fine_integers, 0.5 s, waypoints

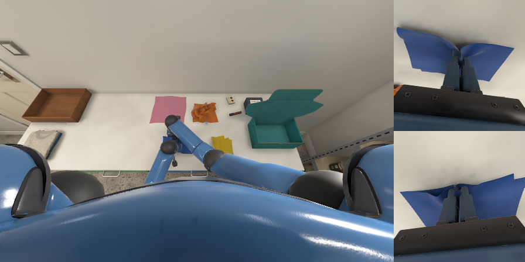R 461 136 15, 0 0 -100, -1 -100 0, 10. L 383 134 41, 35 0 -94, 1 100 0, 9. Base. Head 0 63. Camera 93 0 846, 46 0 -89, 0 -100 0
46070,13560,1505,-31368,162,11,959,38304,13423,4077,99,27883,1,896,0,0,0,-1,10979

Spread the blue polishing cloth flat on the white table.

46097,13584,4178,-31344,142,43,542,37998,13492,4993,144,27912,20,453,-7,7,0,3,10980
